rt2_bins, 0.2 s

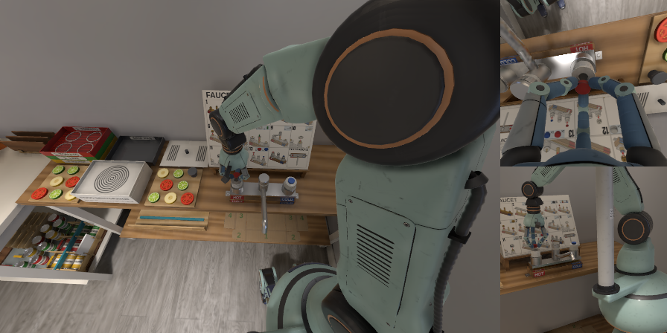R 381 214 149, 0 0 -100, 75 67 0, 20, tips 0 -19 146, 15 9 146, -16 9 147. Base. Camera 43 202 689, 56 -7 -82, -12 -99 0

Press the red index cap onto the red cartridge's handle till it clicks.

0 124 129 127 128 128 128 245 128 128 128 128 128 128 128 128 128 128 128 128
